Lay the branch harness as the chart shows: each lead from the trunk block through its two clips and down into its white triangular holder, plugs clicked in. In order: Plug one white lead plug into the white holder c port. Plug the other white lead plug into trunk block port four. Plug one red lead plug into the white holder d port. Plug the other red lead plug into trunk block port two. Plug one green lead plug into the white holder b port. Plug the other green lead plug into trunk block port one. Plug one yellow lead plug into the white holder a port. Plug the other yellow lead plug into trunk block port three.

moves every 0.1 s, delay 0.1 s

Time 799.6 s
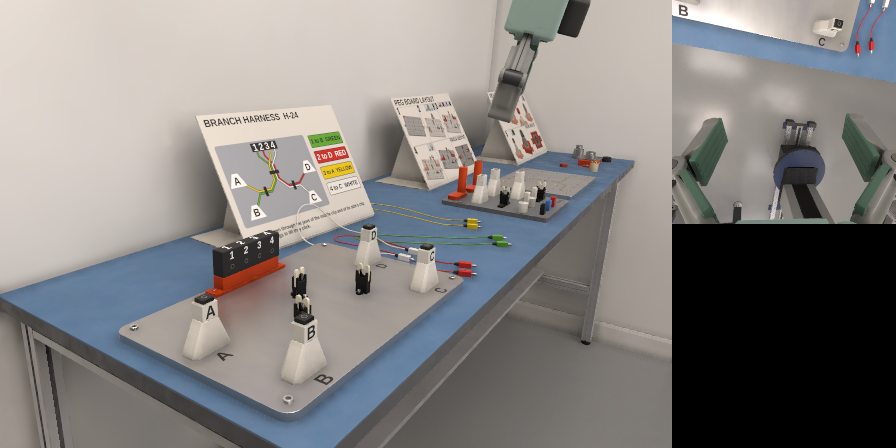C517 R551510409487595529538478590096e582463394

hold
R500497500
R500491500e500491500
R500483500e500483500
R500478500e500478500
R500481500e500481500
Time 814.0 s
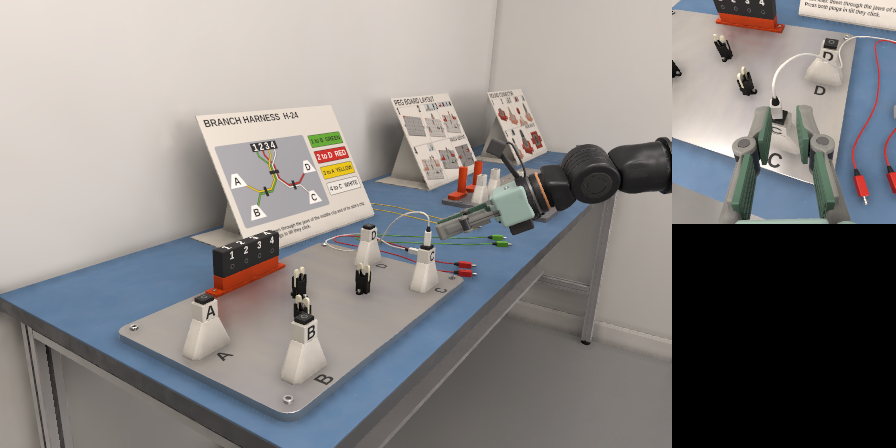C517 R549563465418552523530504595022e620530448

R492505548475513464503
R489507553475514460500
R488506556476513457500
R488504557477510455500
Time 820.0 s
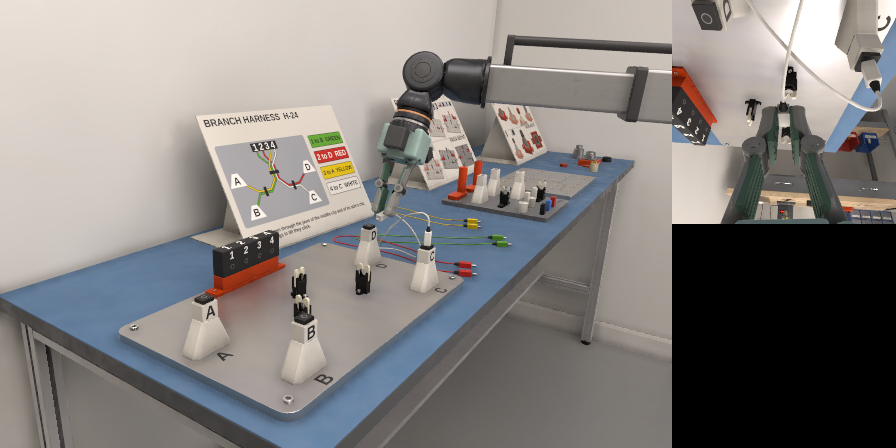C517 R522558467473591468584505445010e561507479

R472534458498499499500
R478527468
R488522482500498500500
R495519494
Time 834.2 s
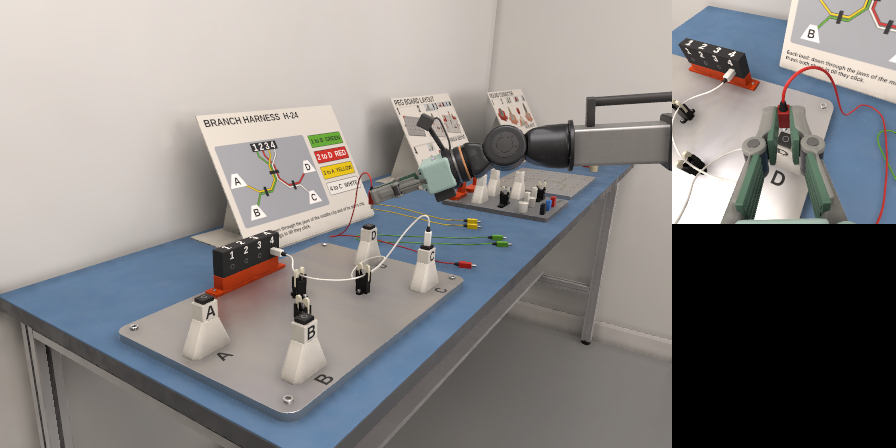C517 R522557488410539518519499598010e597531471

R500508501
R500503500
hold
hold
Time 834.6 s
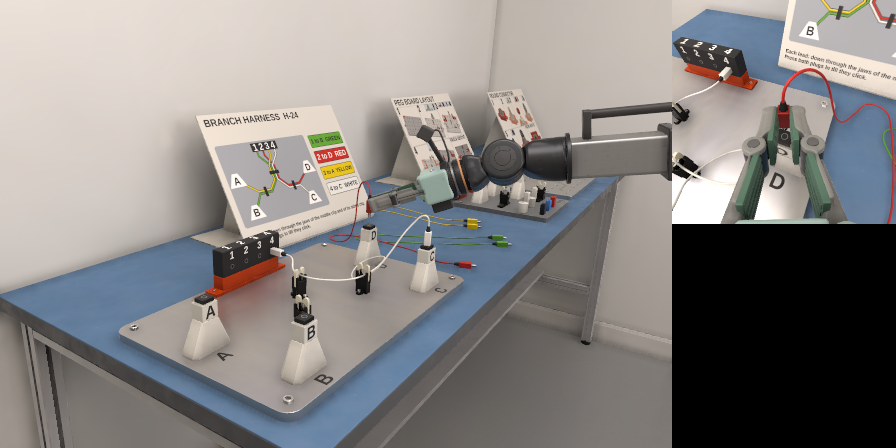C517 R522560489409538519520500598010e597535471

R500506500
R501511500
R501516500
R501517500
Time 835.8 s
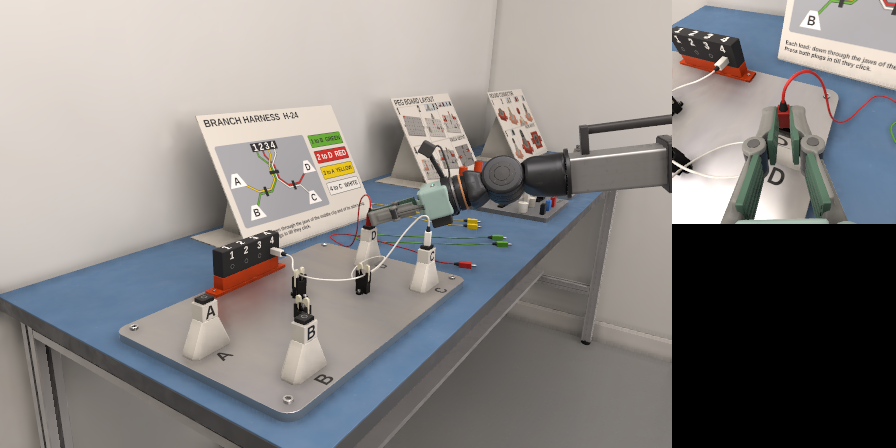C517 R522567489409536519520500598010e597542470

hold
hold
R500500501500500499512
hold
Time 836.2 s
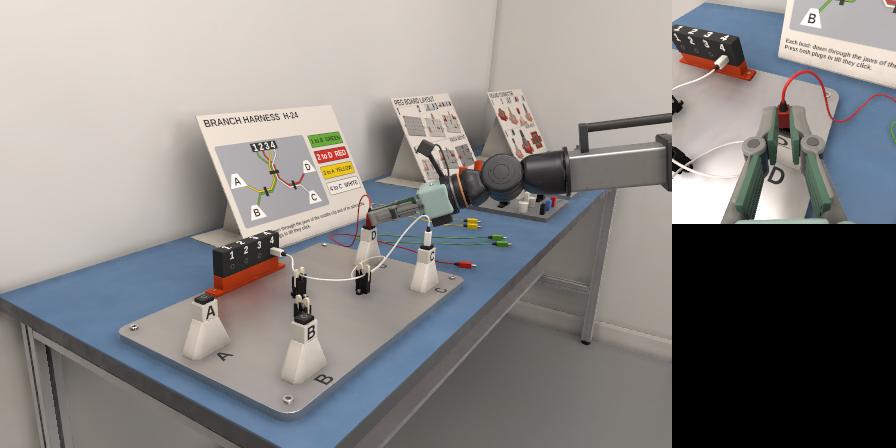C517 R522567489409537519520500598010e597541471

hold
R500500500
R501499499
R508495498
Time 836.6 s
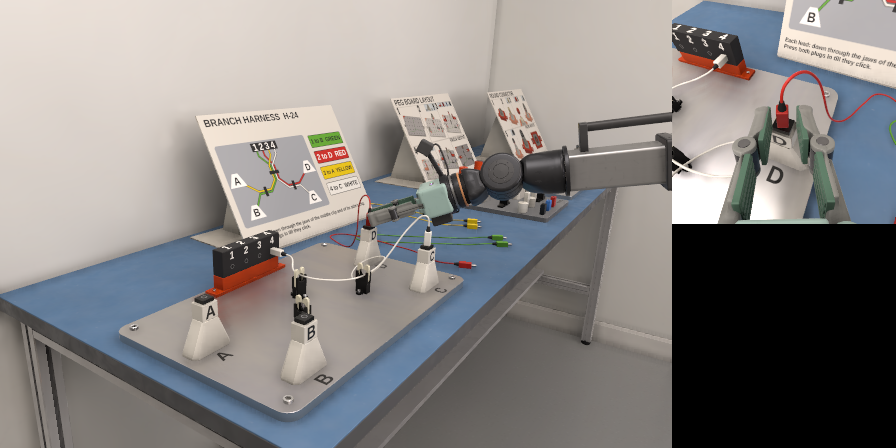C517 R522567489409538519520500598022e597540471

R516490497500500499500
R526490497498500491500
R532494499496500480500
R534503502494500467500
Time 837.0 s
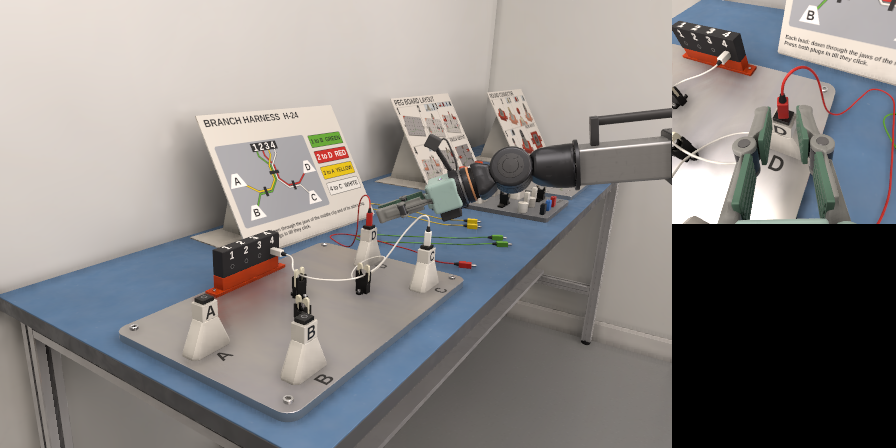C517 R528564488412544518520500598022e602535470

R535510506493500458500
R535515508492501452500
R536516509491501449500
R536516508491500448500
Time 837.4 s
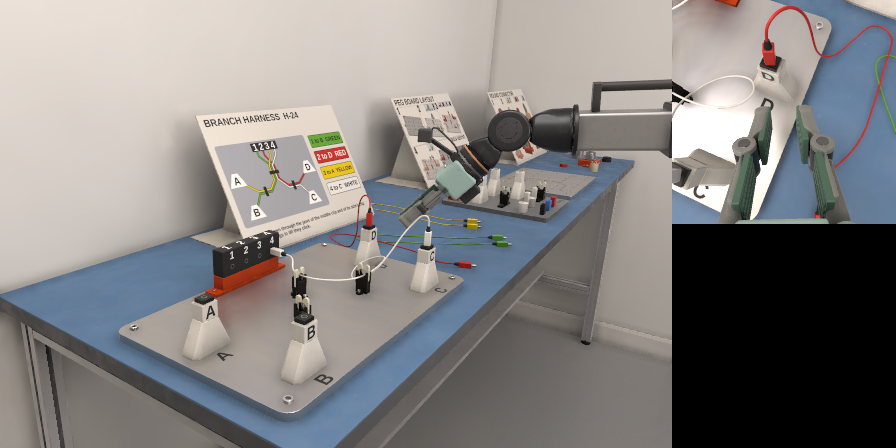C517 R538567489436576513519499598022e599524473

R536515507490500448503
R536514507490499448500
R535514507490499448500
R534512507490499450500
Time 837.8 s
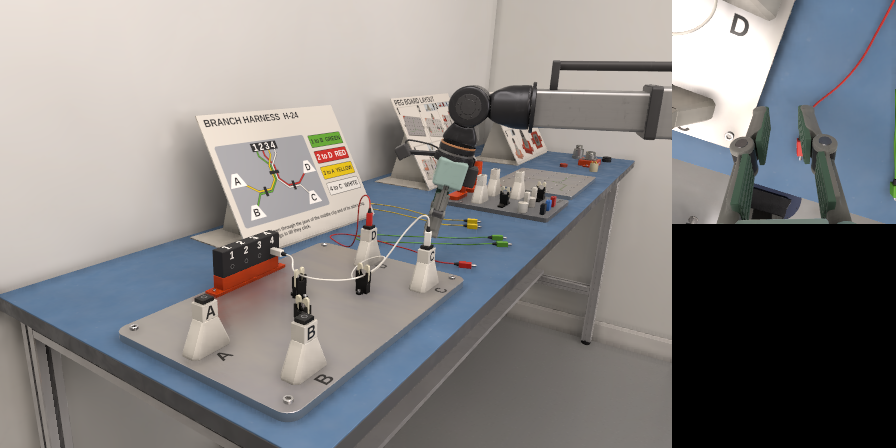C517 R549572492486599504519498598025e583516480

R531511506490500453500
R525508505492500462500
R518506503493500471500
hold
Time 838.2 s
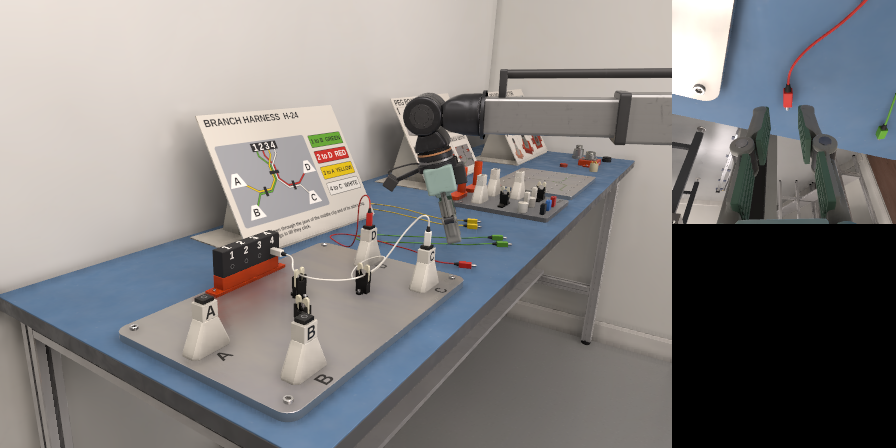C517 R559576494536593494518499598025e563522489

hold
R501501500
hold
R500501500500500499500
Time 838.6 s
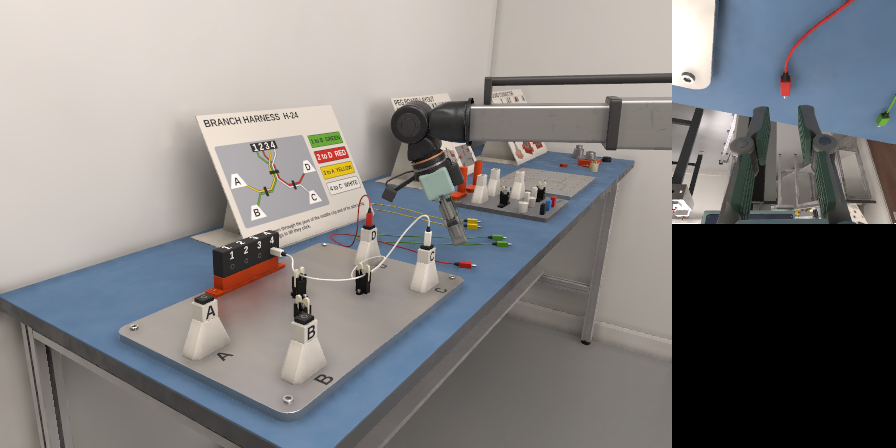C517 R561576494542590492518500598025e560523490

hold
hold
R502506500
R504512500
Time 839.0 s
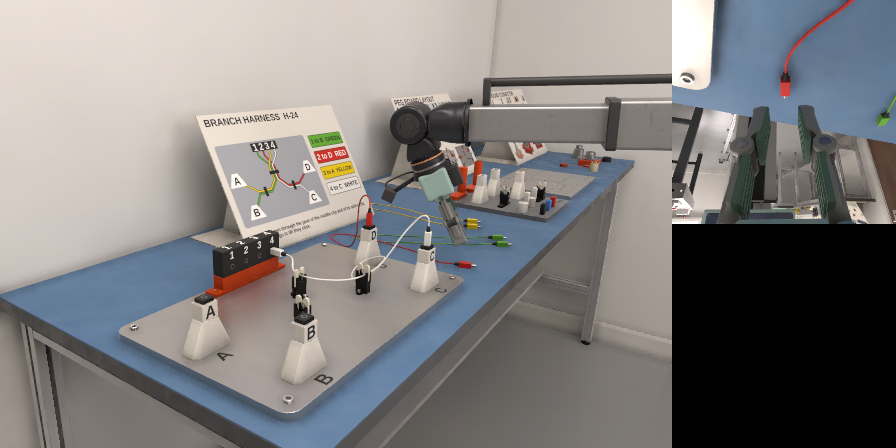C517 R560576494543590492518500598025e560524490

R507521500
R509528500
R507528500
R505523500
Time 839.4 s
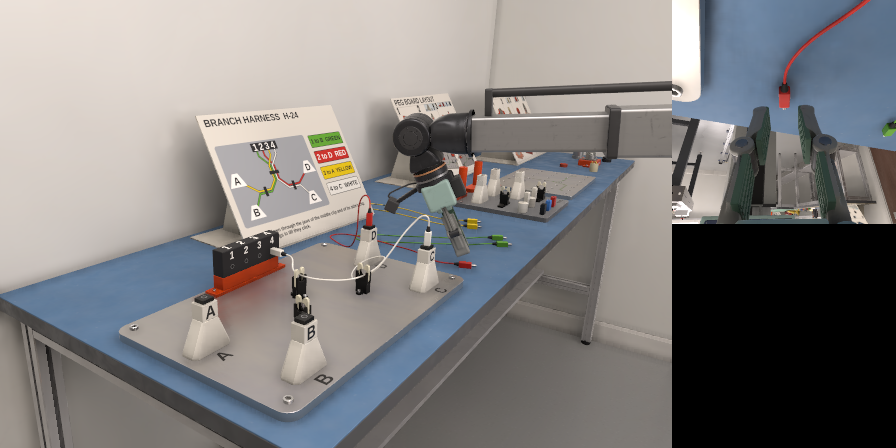C517 R563583494543590492518500598025e561528490

R502515500
hold
hold
hold
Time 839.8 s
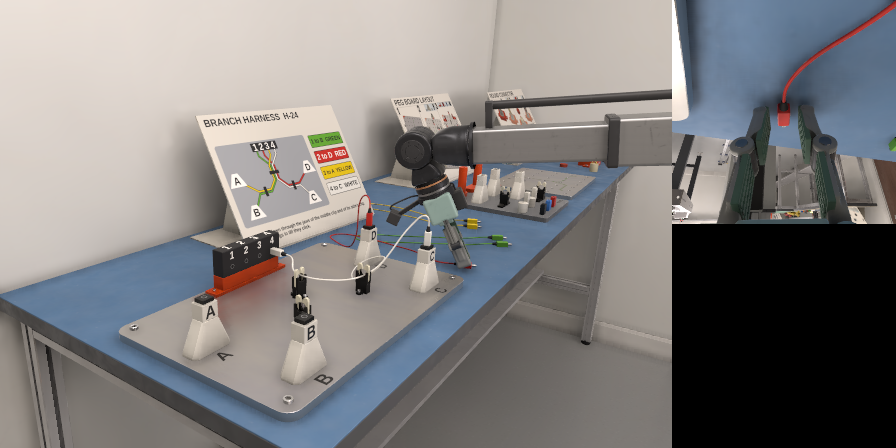C517 R563588494543590492518500598025e562534490

R500500500500500500475
hold
hold
hold
hold
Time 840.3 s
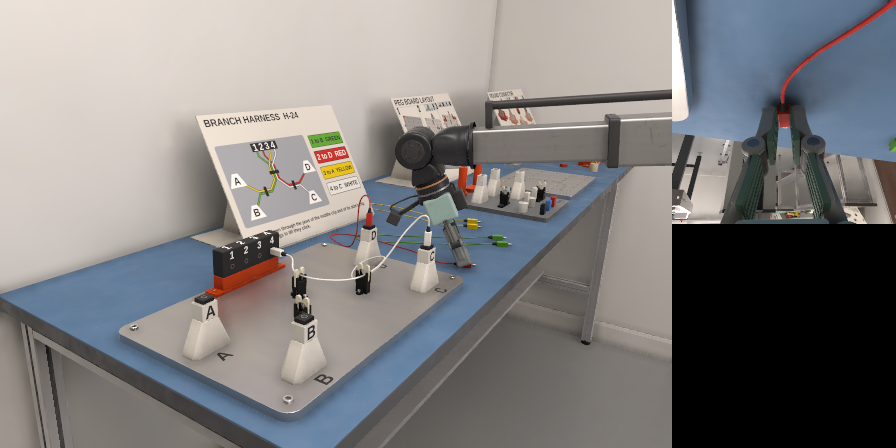C517 R563588494543590492518500598010e562534490

hold
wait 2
R499491500
R499481500500499501500
R498470501499495504500
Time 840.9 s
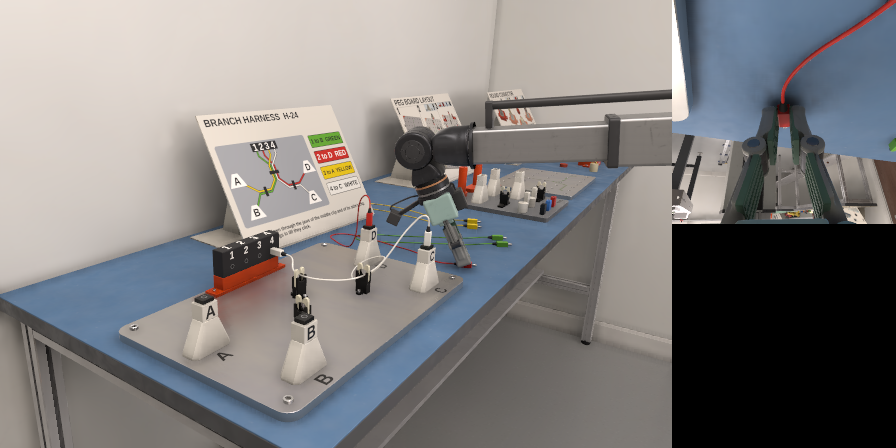C517 R563587494543590492518500598010e562533490

R496465501497488509500
R493468501496477516500
R489473501495467522500
R487479501497459525500
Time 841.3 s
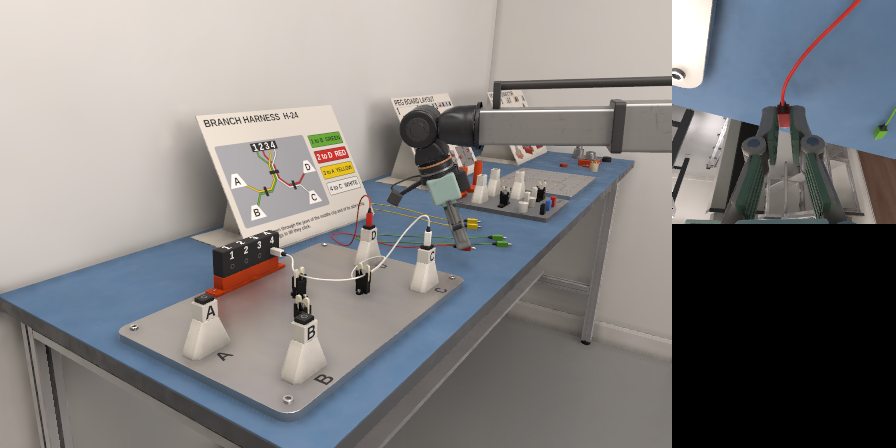C517 R562577494534594495503504600010e567521488

R486481502499455527500
R486482502502454526500
R486482502505454526500
R485482501509454524500
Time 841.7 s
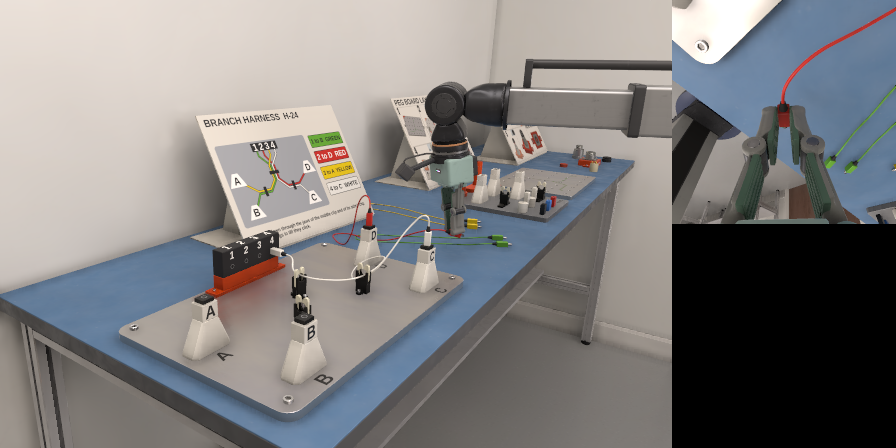C517 R558571495510599503462502592010e576515485

R485482501512454524500
R485481501515454523500
R486480502518454522500
R486481501521455519500
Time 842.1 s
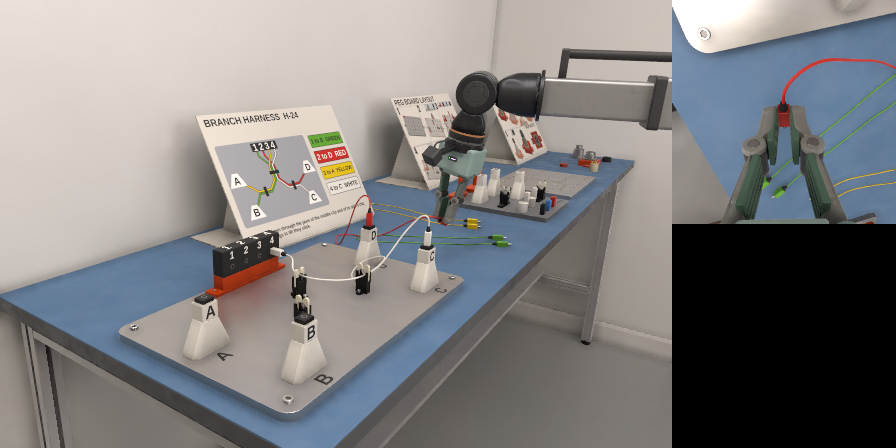C517 R553566495481598511425478562010e588511480

R486482500523456517500
R485485497523456512500
R484487494522455508500
R484490490520454501500
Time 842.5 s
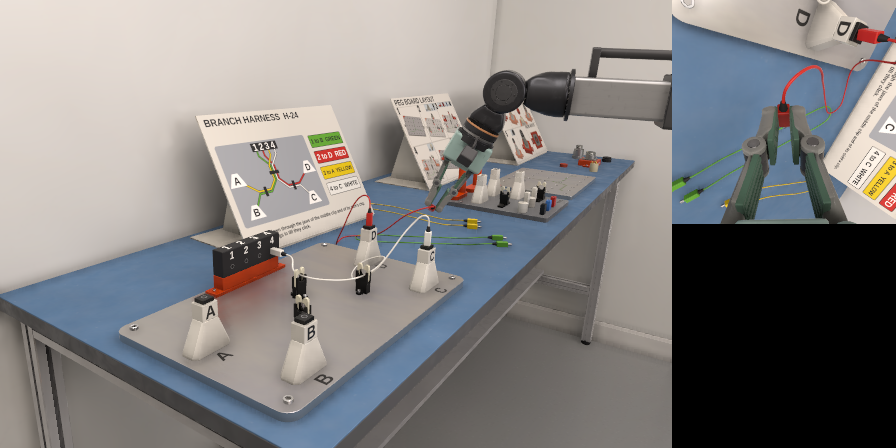C517 R549560495456588517412454513010e597510477

R483493486518453497500
R483495483517452493500
R482497482516450492500
R482497481515449491500
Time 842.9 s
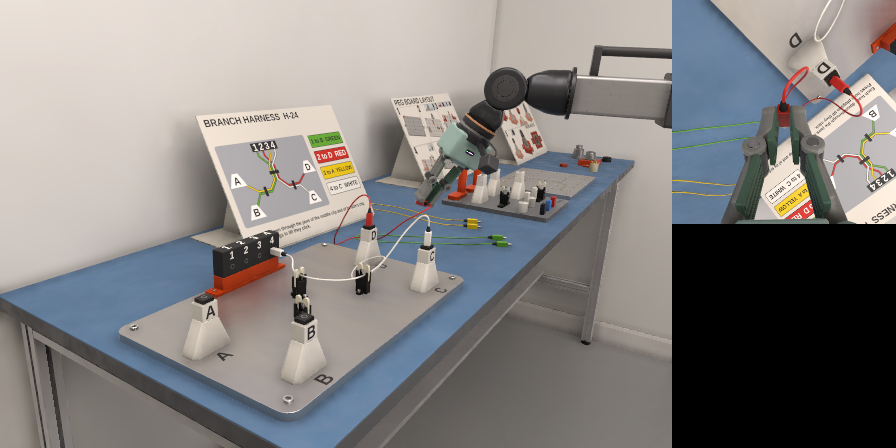C517 R544557491449585511419457460010e596509477

R482498481514449492500
R482497481513448494500
R483497481512448496500
R483497481511448498500
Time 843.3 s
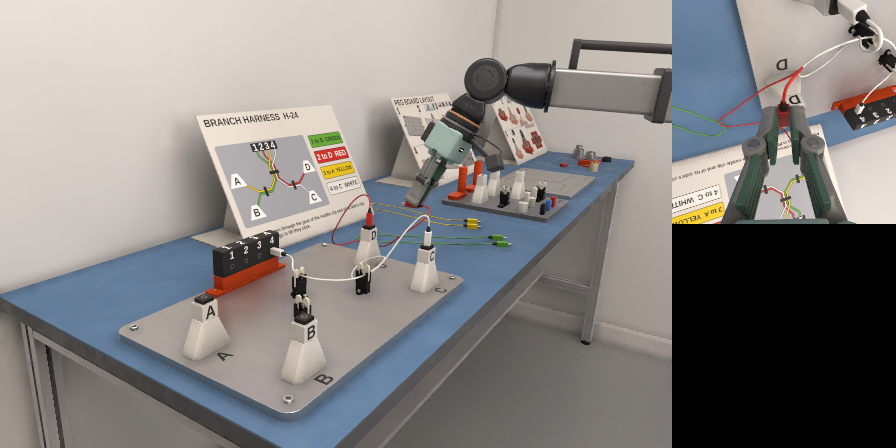C517 R537556485456590496456475414010e585506479

R483497481510448499500
R482497481509447501500
R482497481508447502500
R482497481508447504500
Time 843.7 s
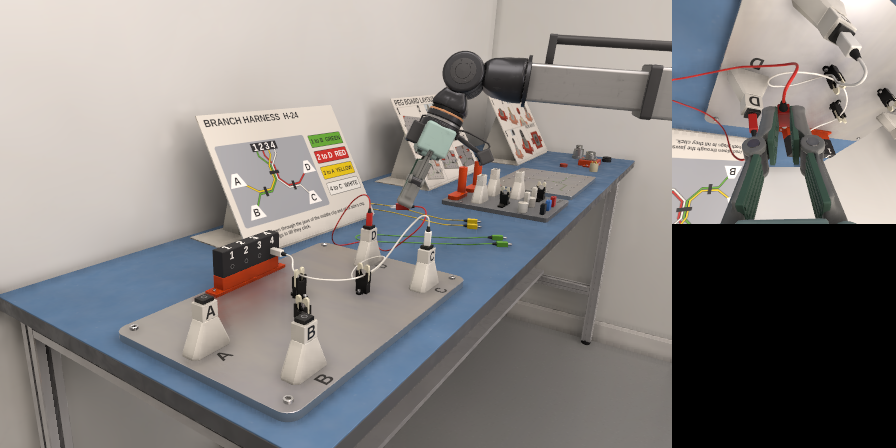C517 R532555479462591483510485402010e576505481

R482497480507448506500
R482499479505449507500
R480503476504453508500
R476513469502463507500
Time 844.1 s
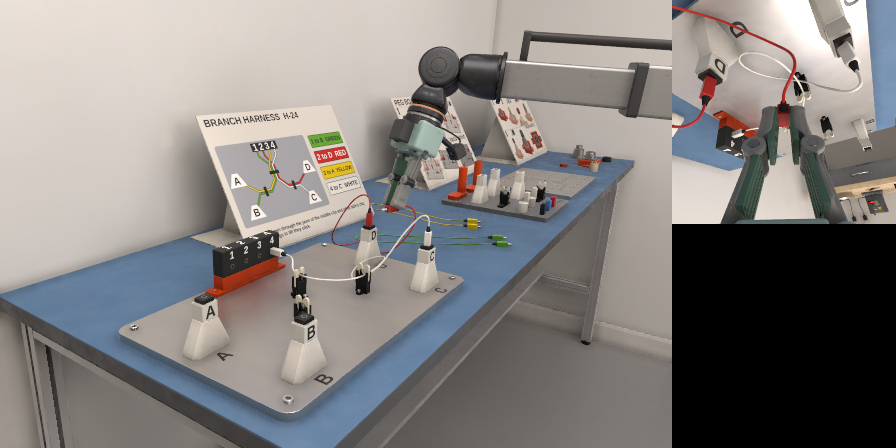C517 R527555473469591472556493417010e568504481

R471524462502474505500
R468533455501485503500
R467538453
R471534459500496501500
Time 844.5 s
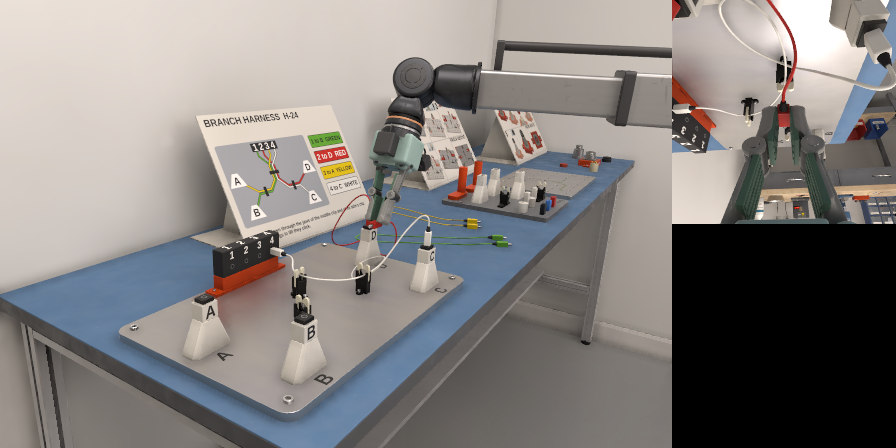C517 R519560463475590465581499441010e557510476

R478527469
R488522482500498500500
R496519494
R501521501
